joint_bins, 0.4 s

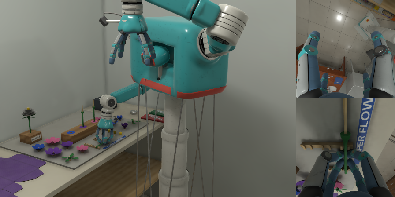R joints -32 17 -4 110 20 -66 -71, 183 -355 826, 19 7 -98, 33 94 13, 11, tips 0 -12 123, 12 0 123, 0 13 122, -13 0 122. L joints 89 72 -55 99 -71 111 -38, 424 313 1393, 0 0 -100, 0 -100 0, 126, tips 0 73 123, 73 0 123, 0 -73 123, -73 0 123. Torso joints 671. Base. Camera 1009 1225 1590, -55 -78 -29, -82 57 0

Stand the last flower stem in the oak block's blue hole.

127 130 130 150 124 105 130 18 128 128 128 128 128 128 128 128 128 128 128 128 128 128 128 128 128 128 128 255 128 128 128 128 128 128 128 128 128 128 128 128 129 128 128 128
